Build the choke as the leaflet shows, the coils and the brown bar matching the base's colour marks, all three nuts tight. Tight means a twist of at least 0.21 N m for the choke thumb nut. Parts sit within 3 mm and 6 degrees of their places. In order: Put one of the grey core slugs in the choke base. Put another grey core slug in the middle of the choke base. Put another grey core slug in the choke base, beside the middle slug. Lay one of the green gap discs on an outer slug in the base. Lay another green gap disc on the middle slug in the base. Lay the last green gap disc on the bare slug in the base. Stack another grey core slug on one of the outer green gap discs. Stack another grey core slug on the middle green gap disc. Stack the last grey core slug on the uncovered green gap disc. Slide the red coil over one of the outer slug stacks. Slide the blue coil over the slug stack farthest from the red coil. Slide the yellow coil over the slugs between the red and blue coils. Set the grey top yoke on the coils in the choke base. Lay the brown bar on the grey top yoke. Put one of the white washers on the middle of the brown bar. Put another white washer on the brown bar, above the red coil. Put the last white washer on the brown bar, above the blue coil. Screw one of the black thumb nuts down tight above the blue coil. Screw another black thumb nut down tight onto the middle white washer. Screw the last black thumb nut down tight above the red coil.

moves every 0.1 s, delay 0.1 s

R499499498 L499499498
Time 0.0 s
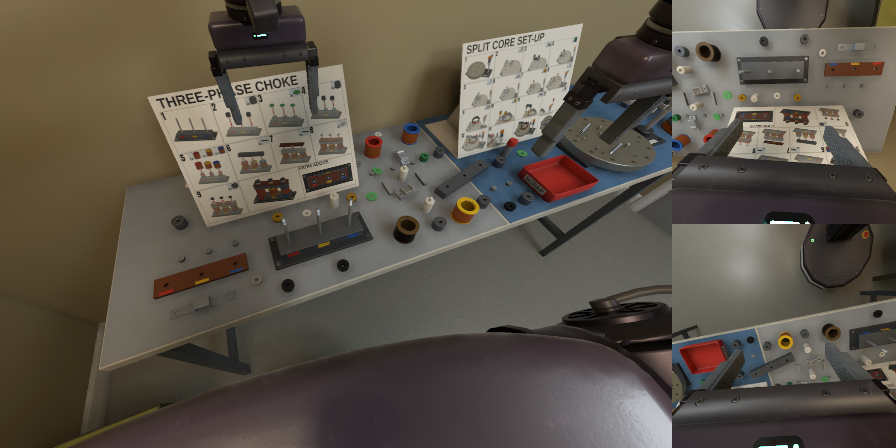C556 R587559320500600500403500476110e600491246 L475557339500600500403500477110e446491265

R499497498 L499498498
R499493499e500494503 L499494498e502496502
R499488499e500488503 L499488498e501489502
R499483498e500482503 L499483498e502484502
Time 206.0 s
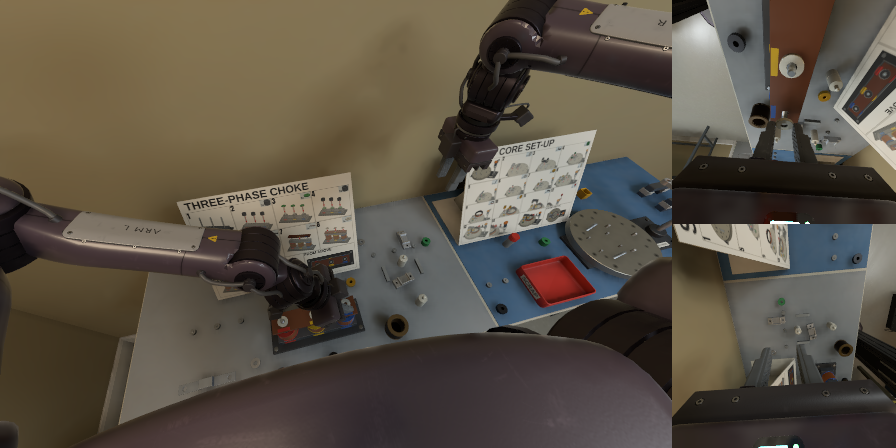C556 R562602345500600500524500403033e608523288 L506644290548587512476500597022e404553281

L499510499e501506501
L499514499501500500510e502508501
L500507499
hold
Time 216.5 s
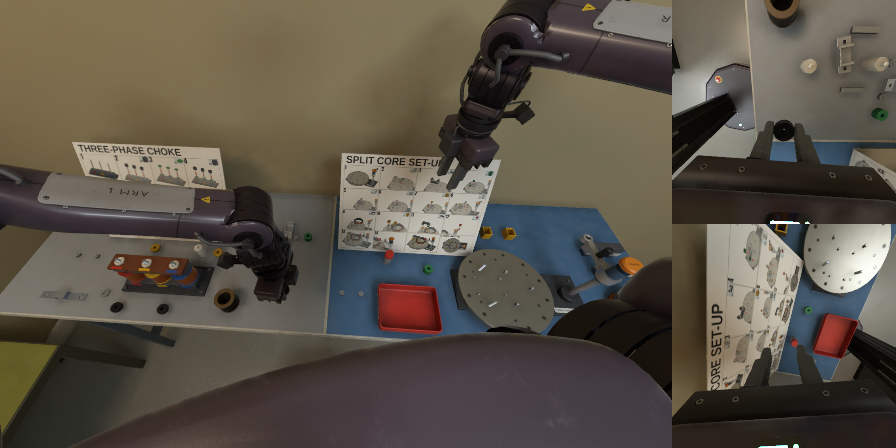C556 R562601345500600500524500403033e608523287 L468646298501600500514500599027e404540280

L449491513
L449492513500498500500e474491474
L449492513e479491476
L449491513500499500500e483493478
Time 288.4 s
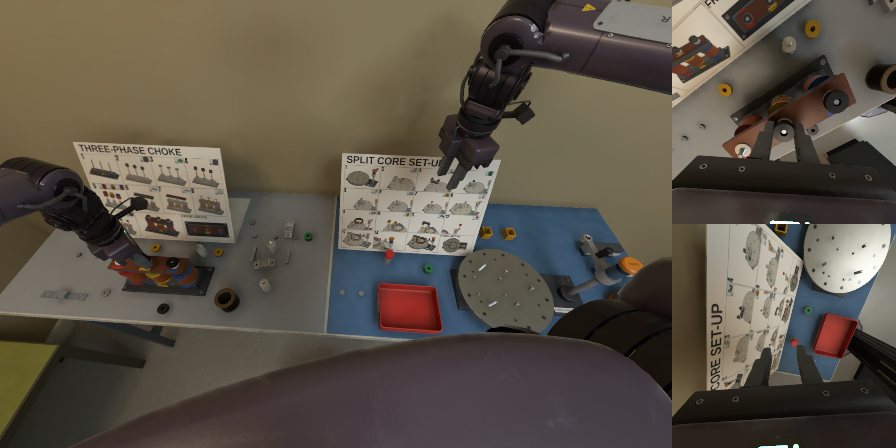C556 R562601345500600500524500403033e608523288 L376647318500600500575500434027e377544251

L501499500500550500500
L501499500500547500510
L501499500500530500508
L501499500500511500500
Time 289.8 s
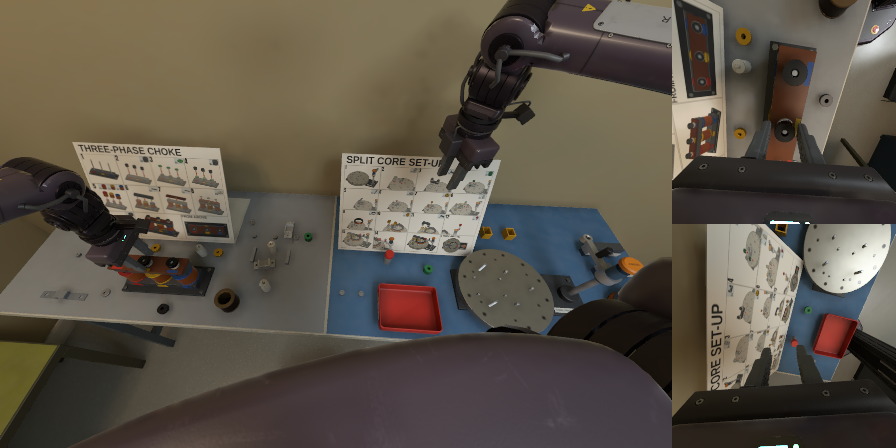C556 R562601345500600500524500403033e608523287 L376647318500600500499500400035e377541252

hold
hold
hold
L500500499500478500500
L500500499500456500500
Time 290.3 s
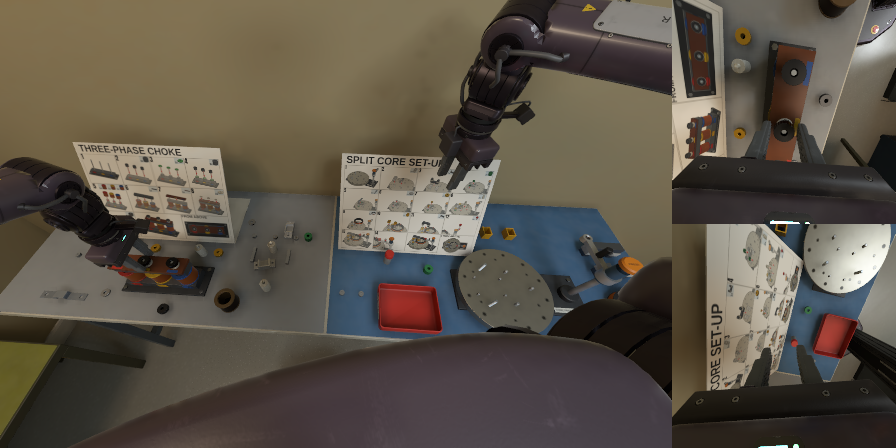C556 R562601345500600500524500403033e608523287 L376647318500600500499500400035e377541252

L500500498500450500500
L501499498501450500500
L501499498501450500500
L500499498500450500500e501506502
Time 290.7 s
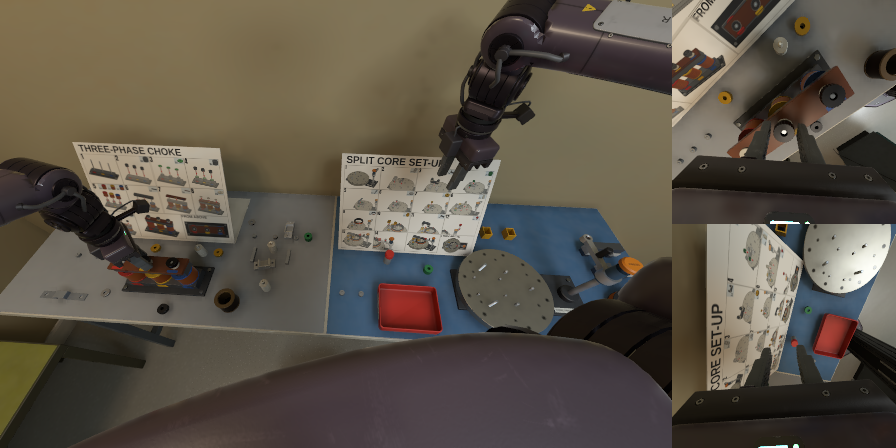C556 R562601345500600500524500403033e608523287 L376647318500600500573500431035e376545250

L501499499500450500500
L501499500500450500500
L500500499500449500500
L500499499500449500500
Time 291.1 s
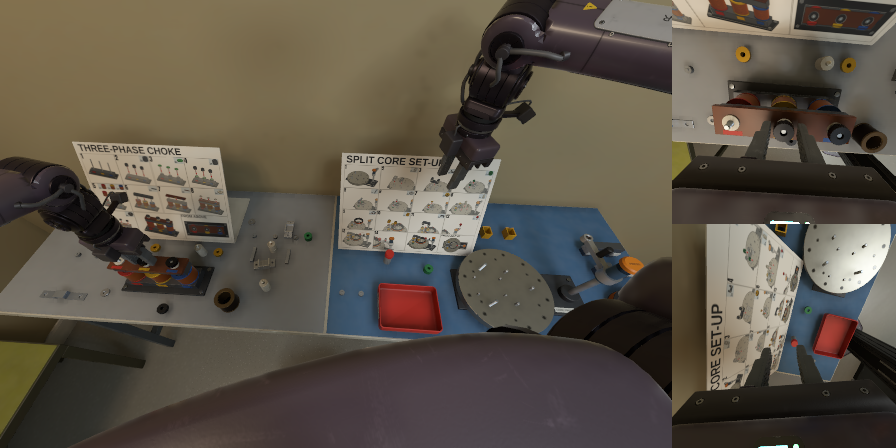C556 R562601345500600500524500403033e608523287 L376647318500600500600500492035e376548249

L500499498500450500500
L501499498500450500500e501505502
L501499499500450500500
L501499499500449500500
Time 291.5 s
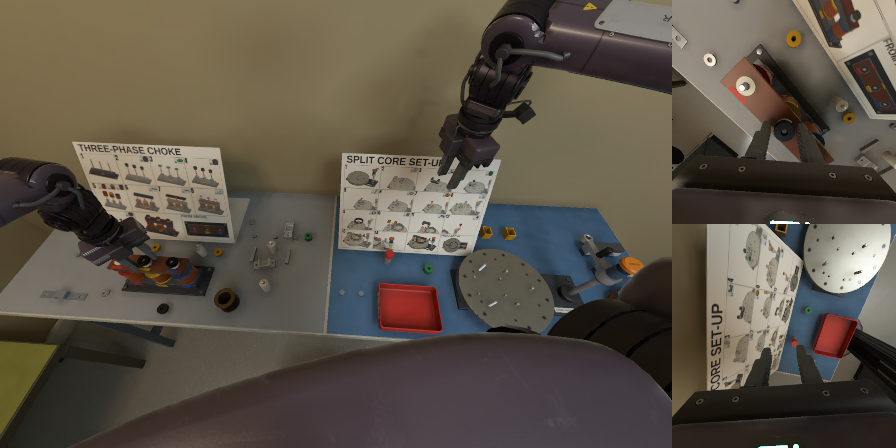C556 R562601345500600500524500403033e608523287 L376647318500600500569500572035e375551248

L500500499500449500500
L500500499500450500500
L500499499500450500500e502502503
L501499499500450500500
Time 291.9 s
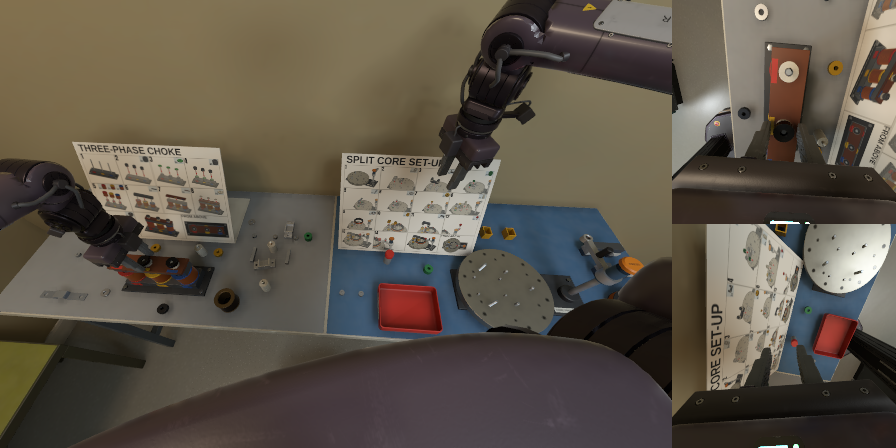C556 R562601345500600500524500403033e608523287 L376647318500600500498500600035e375554248

L501499499500449500500e502501504
L501500498500449500500
L501499499500450500500
L501500498500450500500e501498505
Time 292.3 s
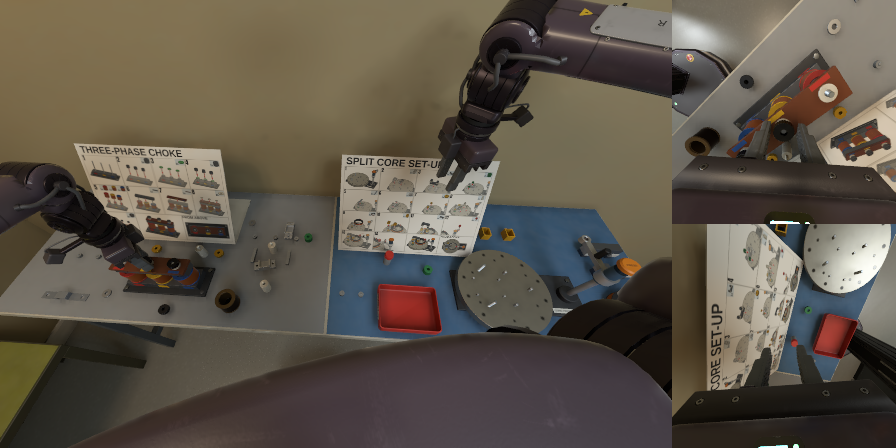C556 R562602345500600500524500403033e608523288 L376648318500600500435500576035e375556247

L500499499500450500500
L500498499500449500500
L500499498500449500500e501499506
L500499499500450500500
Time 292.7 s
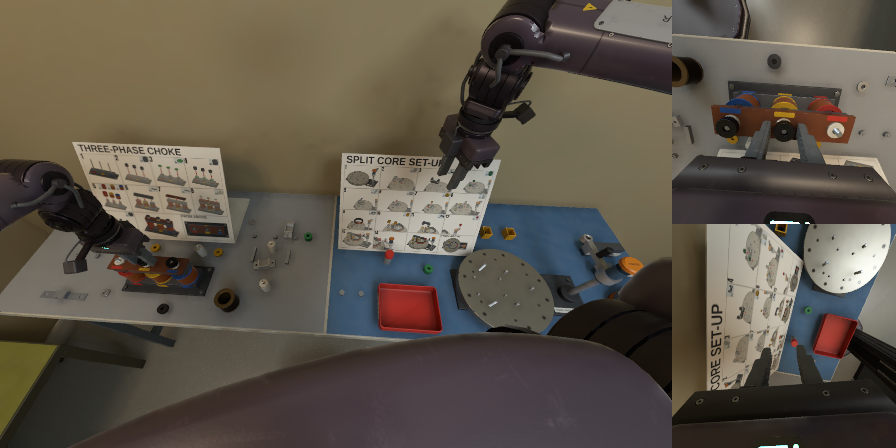C556 R562601345500600500524500403033e608523287 L376647318500600500400500499035e375555247

L500498499500450500500e502501504
L501500498500449500500e502498504
L501500499500449500500
L501499499500453500477
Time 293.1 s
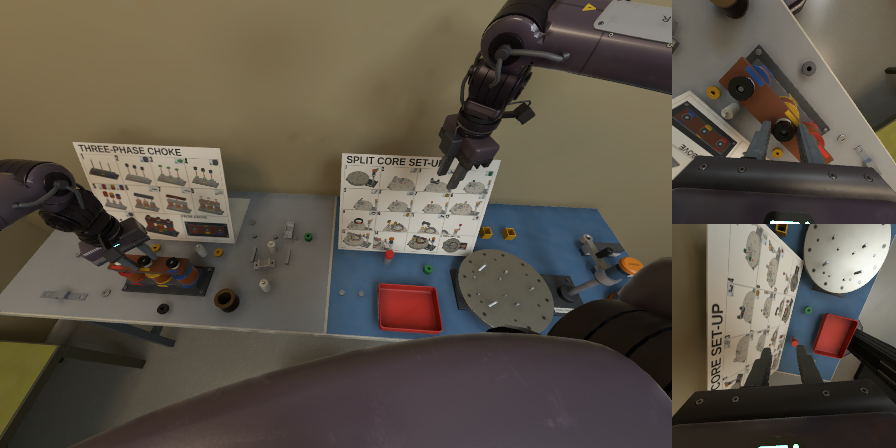C556 R562601345500600500524500403033e608523287 L376647318500600500430500429035e375554248

L500499499500471500500
L500499499500490500500
hold
L501500498500500500500
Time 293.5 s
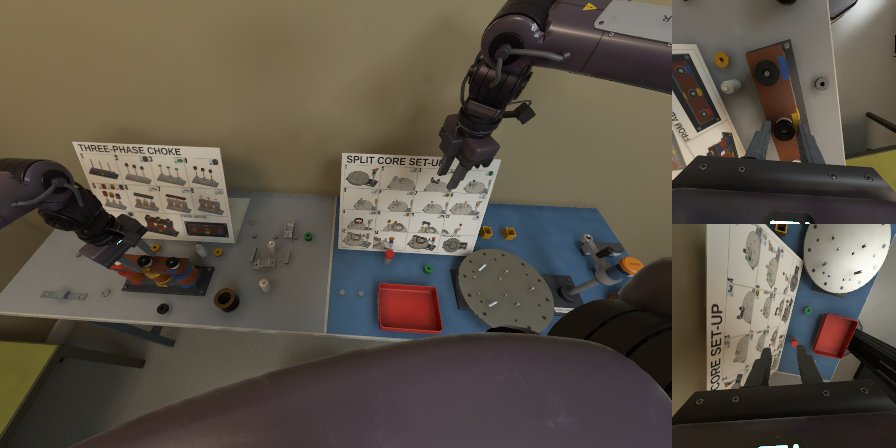C556 R562601345500600500524500403033e608523287 L376647318500600500460500408032e375555247

hold
hold
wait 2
L501500499501522500500
L501500499501544500500e501494504
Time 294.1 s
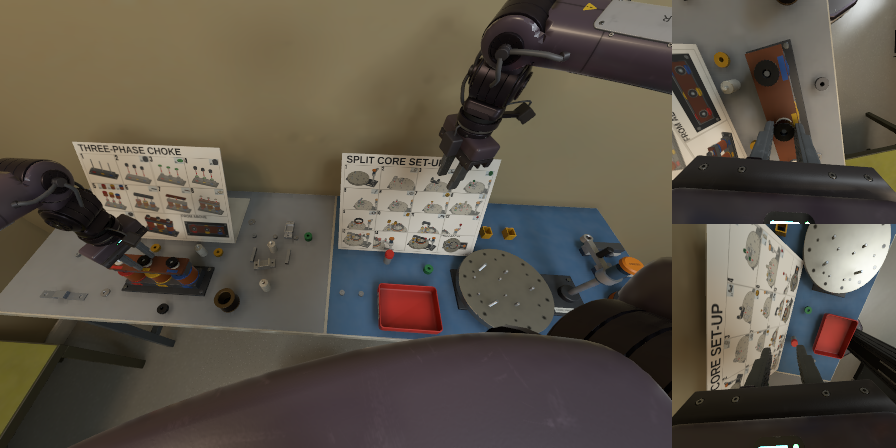C556 R562601345500600500524500403033e608523287 L376647318500600500460500408027e375555247

L501500499500551500500
L501500498500551500500
L501500498500551500500
L501500498500551500500e502492505
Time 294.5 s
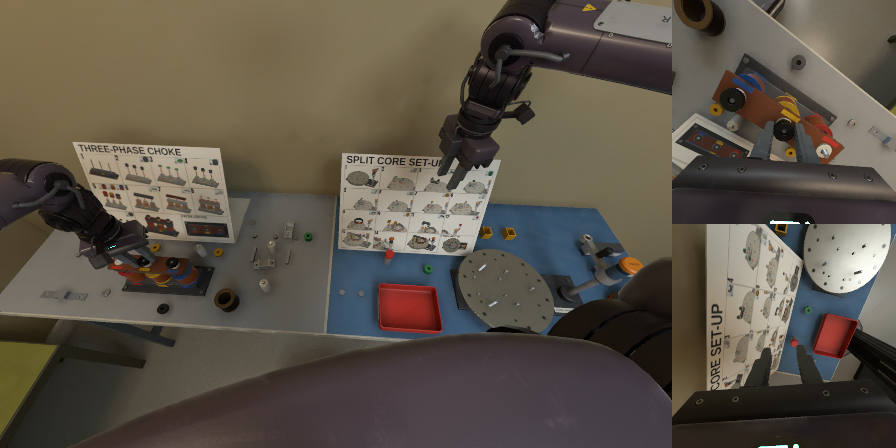C556 R562601345500600500524500403033e608523287 L376647318500600500406500467027e375553248

L501500498500551500500
L501500498500551500500
L501500498500551500500
L500500498500551500500
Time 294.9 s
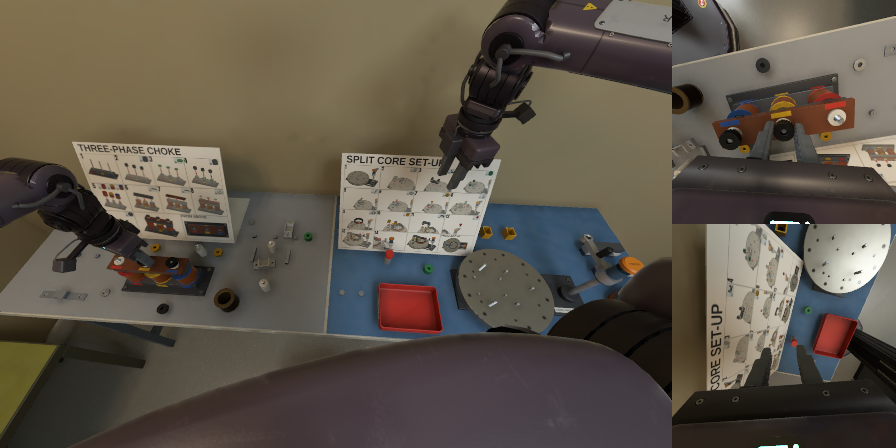C556 R562601345500600500524500403033e608523287 L376647318500600500410500543027e375550248

L500500498500551500500
L500500498500551500500e504492507
L500500499500551500500
L500500499500551500500
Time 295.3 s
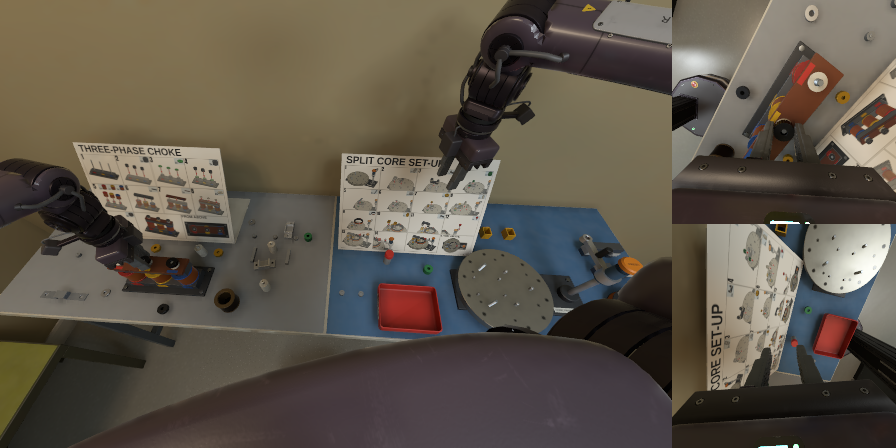C556 R562601345500600500524500403033e608523287 L376647318500600500467500594027e375548249

L500500499500551501500
L500500499500551501500
L500500499500551500500
L500500499500551500500
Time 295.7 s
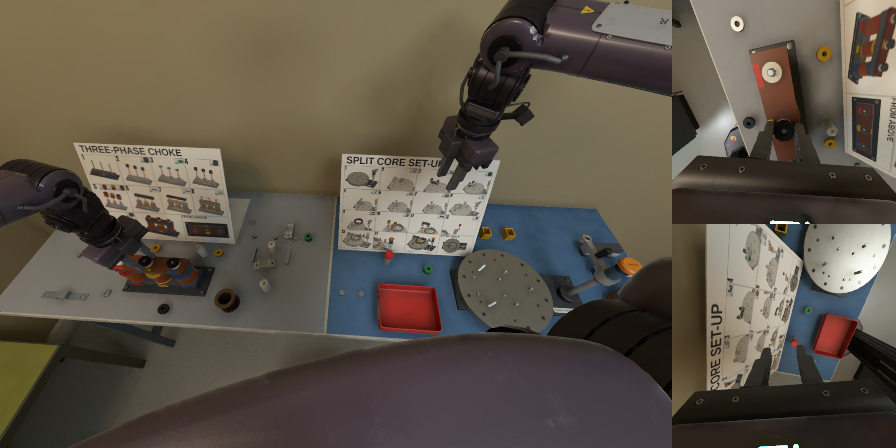C556 R562602345500600500524500403033e608523288 L376648318500600500544500590027e376545250

L500500499500550500500e502501504
L500500499500550500500
L500500499500551500500e502504504
L500500499500551500500
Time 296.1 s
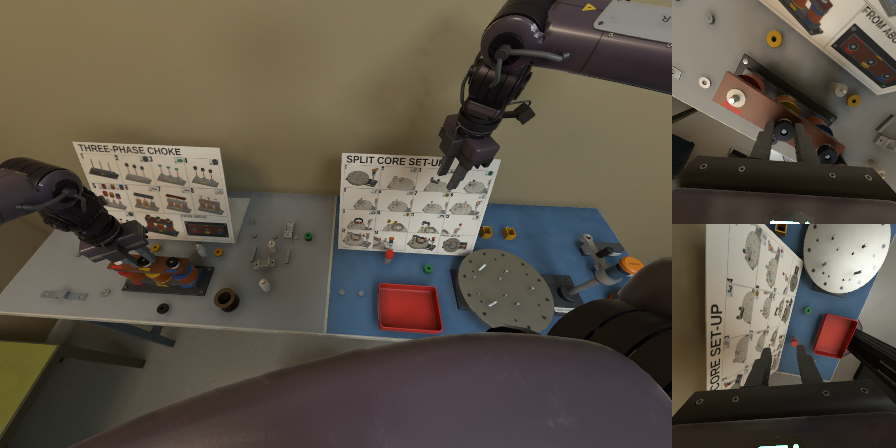C556 R562601345500600500524500403033e608523288 L376647318500600500591500542027e376543251

L500500499500551500500e501502503
L500500499500551500500
L501500499500552500500e501502503
L501500499500549500500
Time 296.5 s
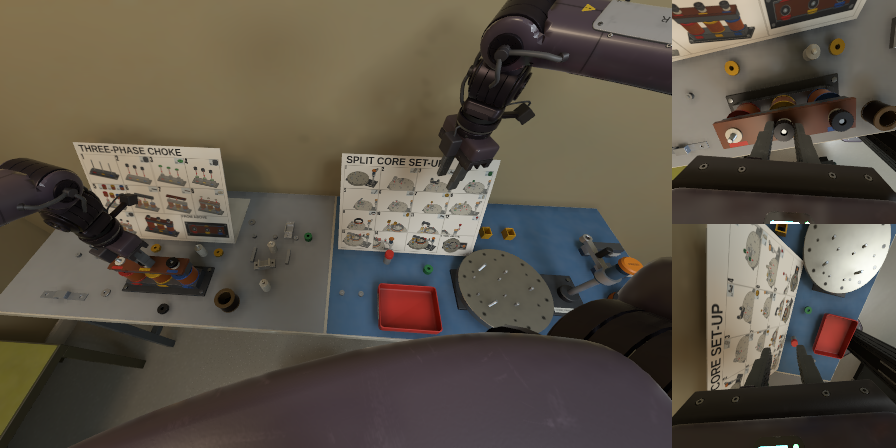C556 R562601345500600500524500403033e608523288 L375647318500600500590500456027e376544251

L501500499500530500500
L501499499500511500500
hold
hold
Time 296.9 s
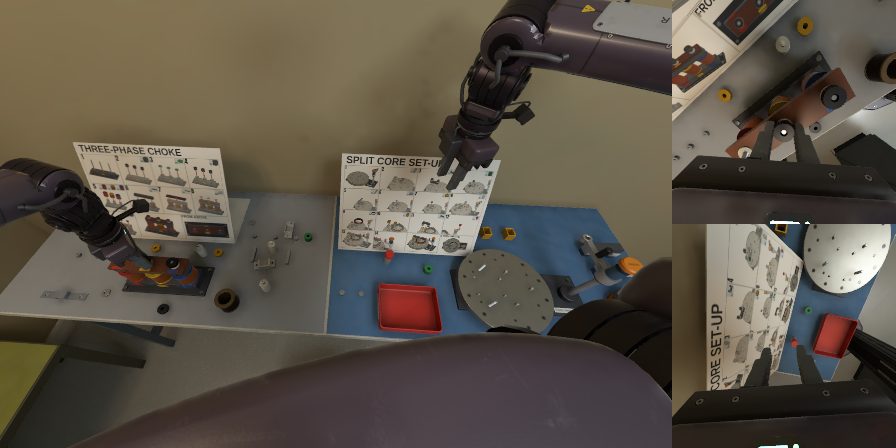C556 R562601345500600500524500403033e608523287 L376647318500600500568500427026e377544251

L501499499500521500500e500504501
L501499499500542500500
L500499499500549500500
L500499499500547500500
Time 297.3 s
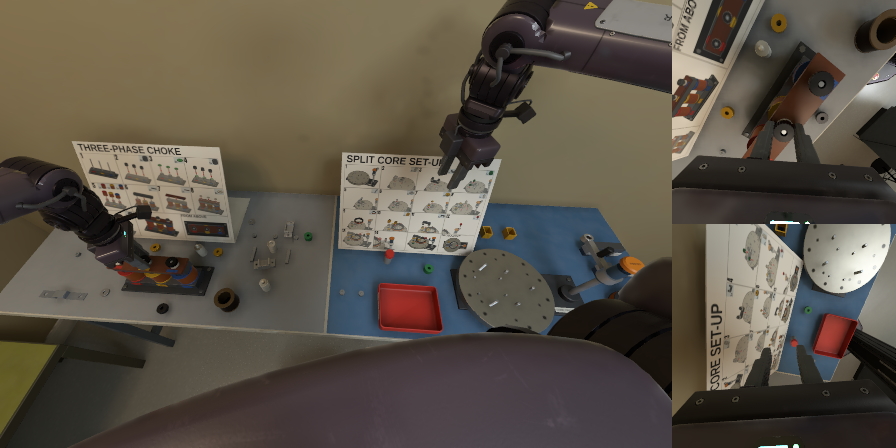C556 R562600345500600500524500403033e608523287 L376647318500600500534500406027e377544251

L500499499500529500500
L501499499500510500500
hold
hold
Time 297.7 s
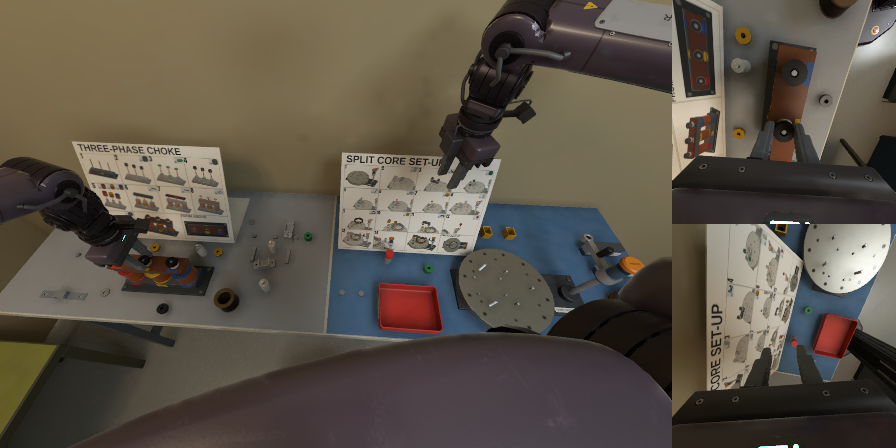C556 R562600345500600500524500403033e608523287 L376647318500600500500500400026e377542251

L500499499500501499511
hold
L500499499500500500500
L500499499500496500500
L500499499500479500500
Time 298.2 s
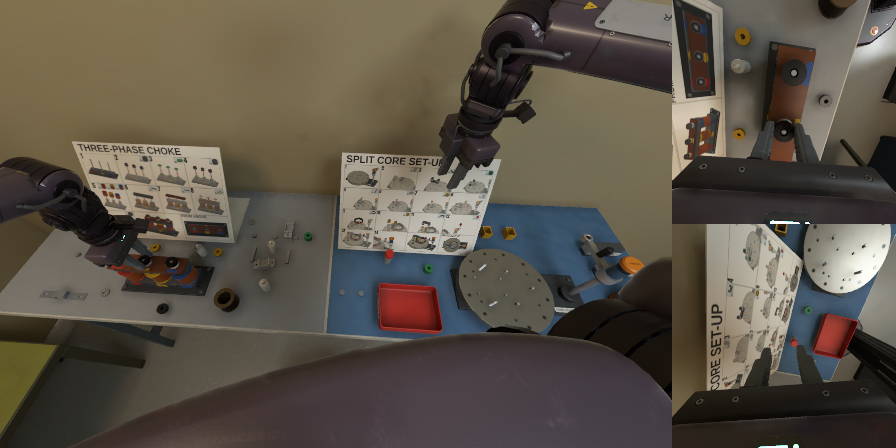C556 R562600345500600500524500403033e608523287 L376647318500600500499500400026e377542251

L500500498500460500500
L501500498500452500500
L500499498500451501500
L500499498500451500500
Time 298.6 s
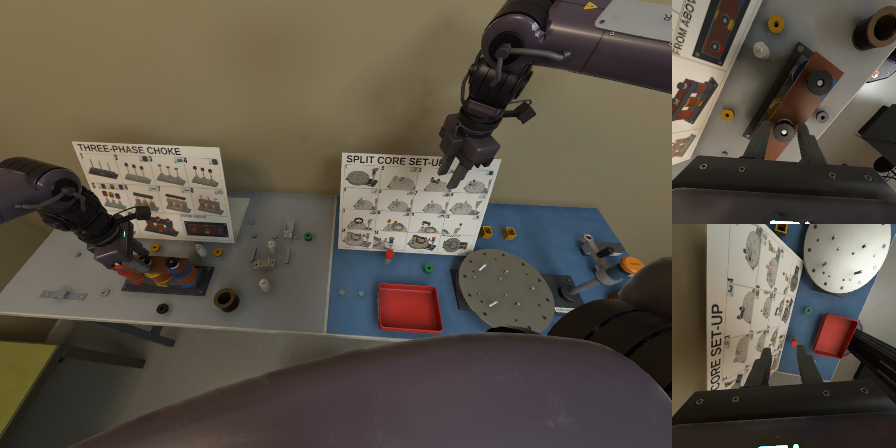C556 R562600345500600500524500403033e608523287 L376647318500600500549500413037e376545250

L501500499500451500500
L501500499500451500500
L500499499500451500500e500504503
L500499498500451500500
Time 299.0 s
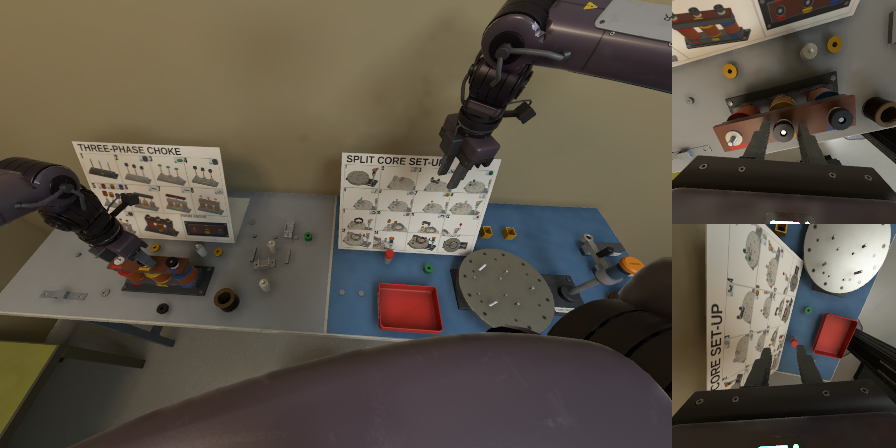C556 R562600345500600500524500403033e608523287 L376647318500600500595500470037e376548249

L501499499500451500500
L501500498500450500500
L500499499500450500500
L500499499500451500500
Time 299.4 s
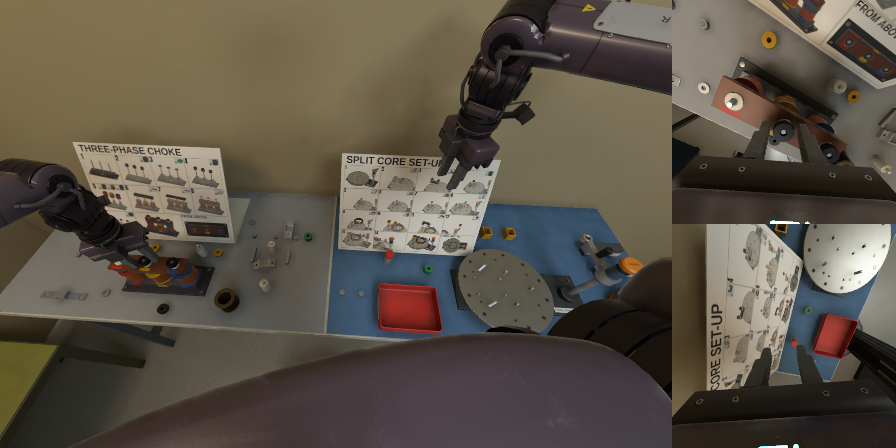C556 R562601345500600500524500403033e608523287 L376647318500600500589500545037e375551248

L501499499500451500500
L500499499500451501500
L500500499500451500500e502502504
L501500498500450500500
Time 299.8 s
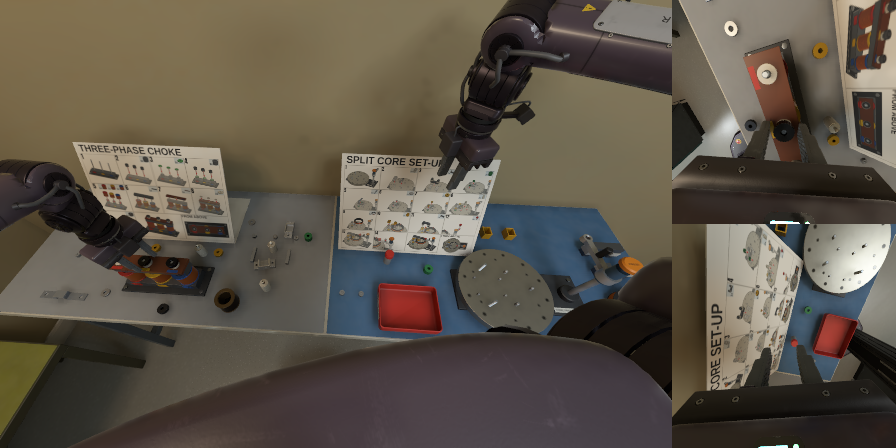C556 R562601345500600500524500403033e608523287 L376647318500600500542500591037e375554247

L501499499500454500500
L501499499500472500500
L500499499500491500500
hold
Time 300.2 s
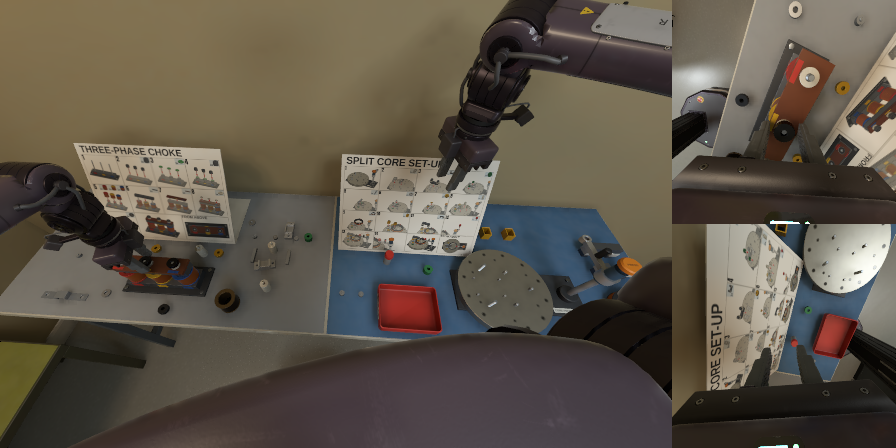C556 R562602345500600500524500403033e608523288 L376648318500600500472500596037e375556247

L501499499
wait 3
L501499499
hold
hold
L501488499e500491504
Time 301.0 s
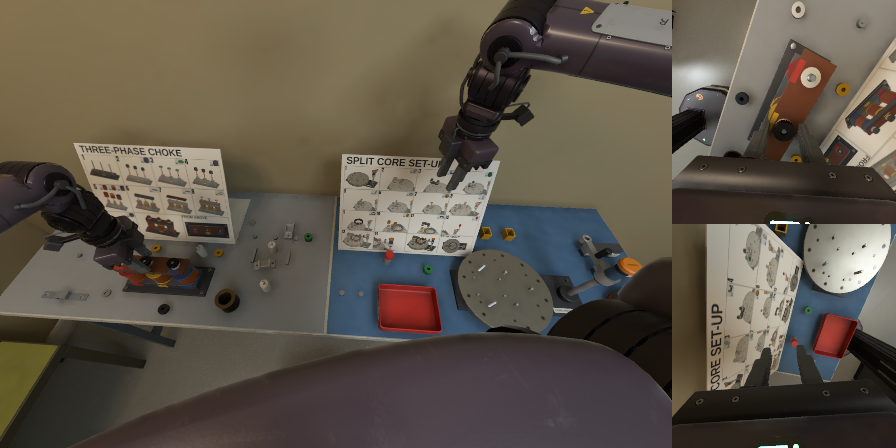C556 R562602345500600500524500403033e608523287 L376648318500600500471500596037e375556247

L501477498500499500503e499483503
L500473495500495500500e498483498
L501477492500491500500e499485496
L502488489500488500500e497489494
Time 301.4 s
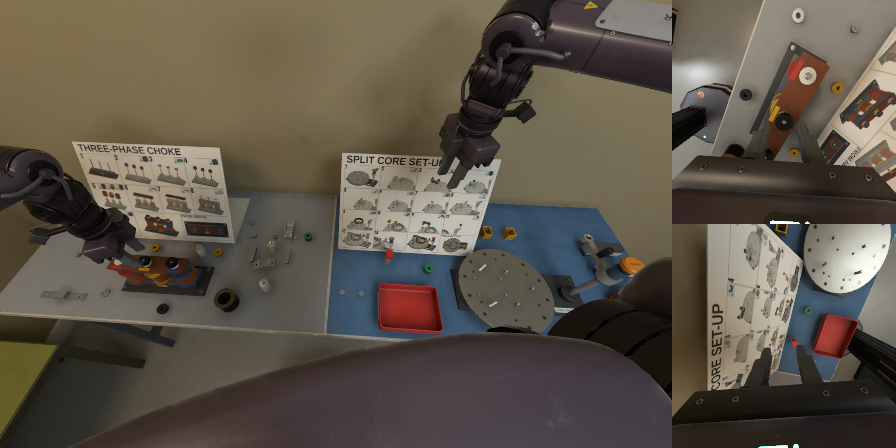C556 R562600345500600500524500403033e608523287 L376639317500600500468500595037e374549246

L503498488500484500500e498492494
L503503486500482500500e499495495
L503503486500483500500e498496493
L503503486500483500500
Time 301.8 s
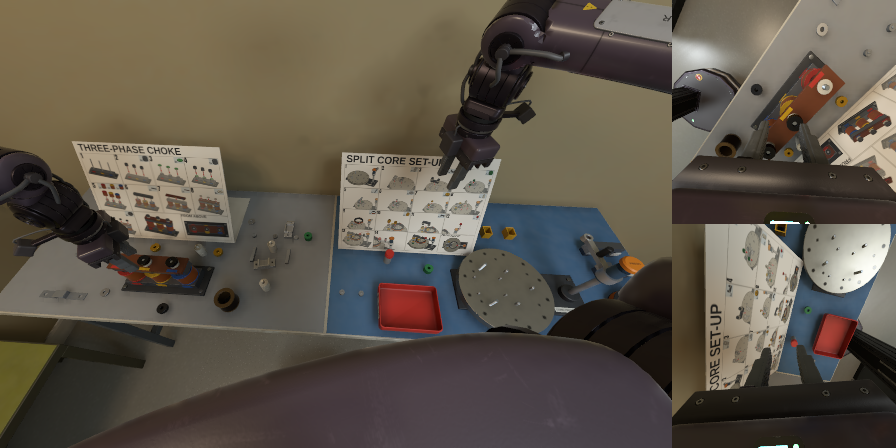C556 R562600345500600500524500403033e608523287 L377636312500600500447500585040e373545242

L503503486500482500500
L503503486500482500500
L503504486500483499500
L503506486500483499500
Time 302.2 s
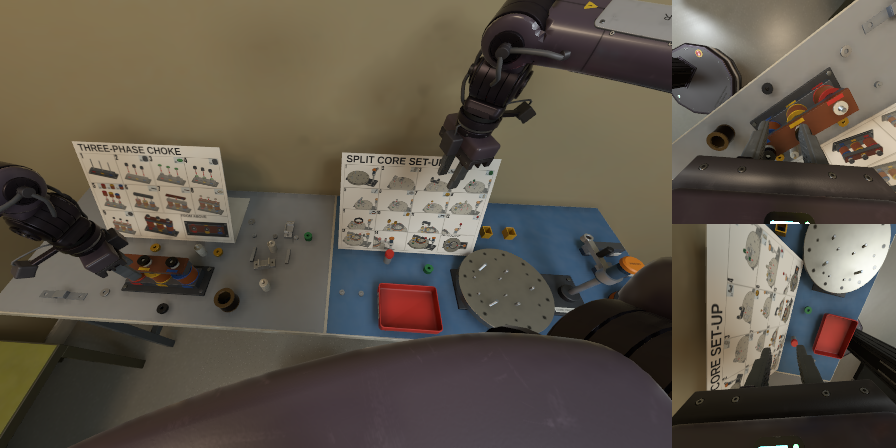C556 R562600345500600500524500403033e608523287 L378638307500600500426499567040e371546237

L503509486500483500500
L503517486500483500500
L503524487500482500500
L503528487500482500500
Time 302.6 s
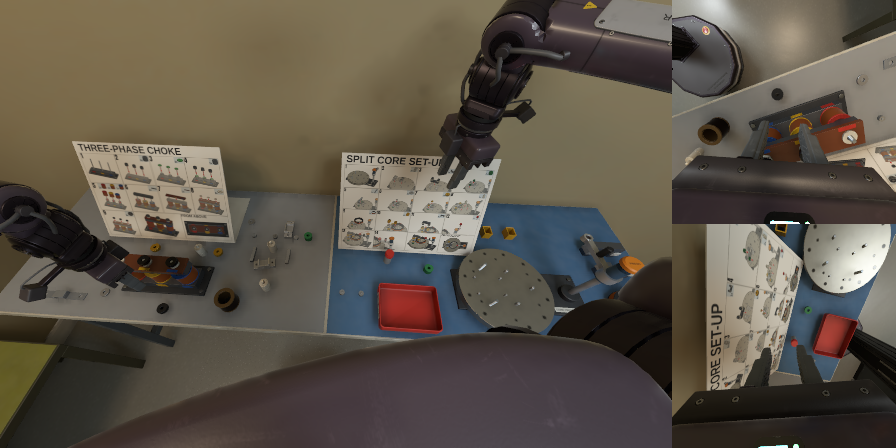C556 R562600345500600500524500403033e608523288 L379643301500600500411500545040e370548232

L503528487500484500500
L502523489500487500500
L502516492500491500500
L501508496500496500500
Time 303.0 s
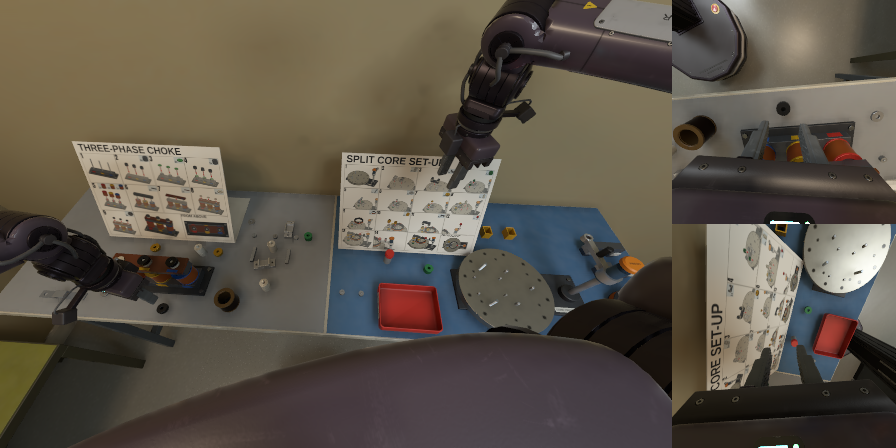C556 R562600345500600500524500403033e608523288 L380654296500600500403500524040e370552231

L501501498500499500500
L501499499
hold
L500501499
L500510499
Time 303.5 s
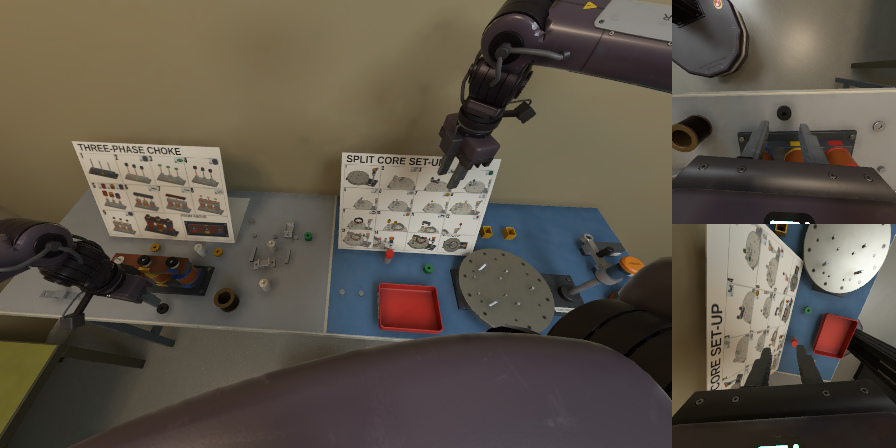C556 R562600345500600500524500403033e608523288 L380657295500600500402500518040e370553231

L500521500
L500531500
L501535500
L501526500
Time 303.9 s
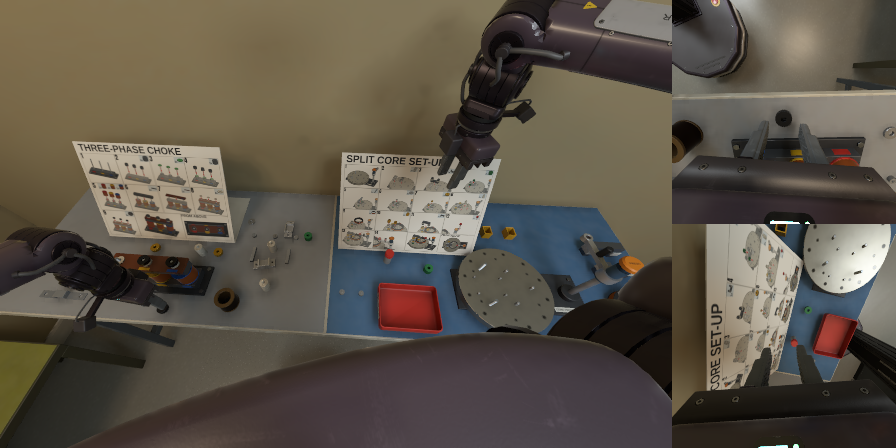C556 R562600345500600500524500403033e608523288 L380666296500600500402500518040e371556234

L500514499
L500505498
L501501498
hold
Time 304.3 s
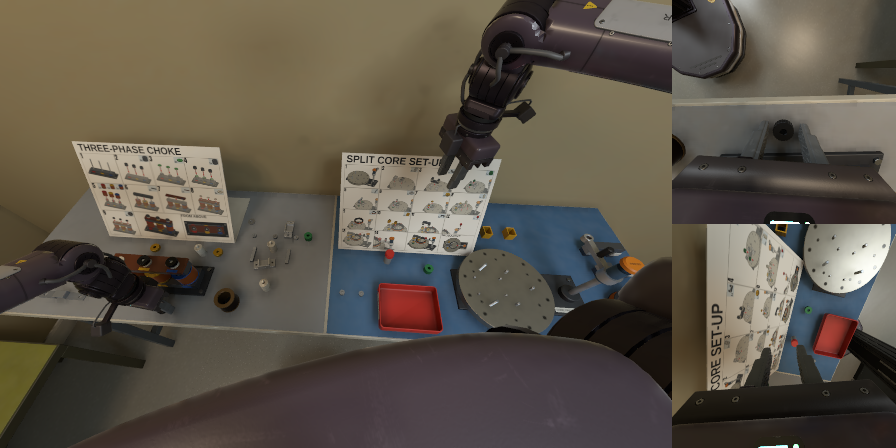C556 R562600345500600500524500403033e608523287 L380675295500600500402500518040e372559237

hold
L500499500500500500477
hold
hold
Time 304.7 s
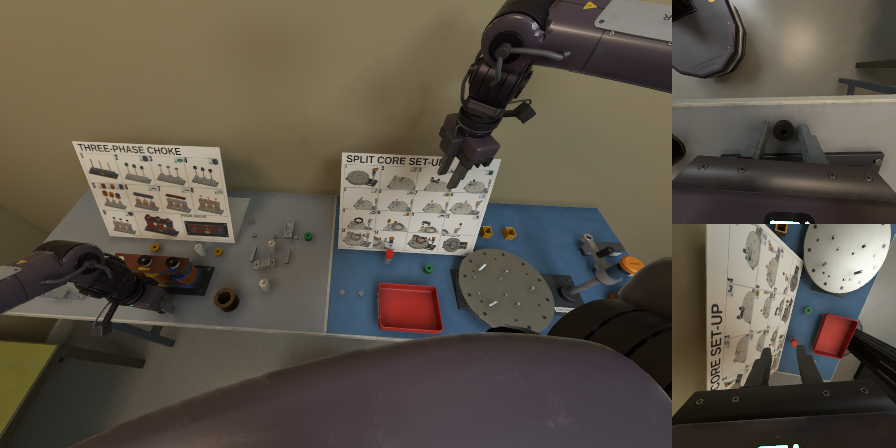C556 R562600345500600500524500403033e608523288 L380675296500600500402500518040e372559237

hold
hold
hold
hold
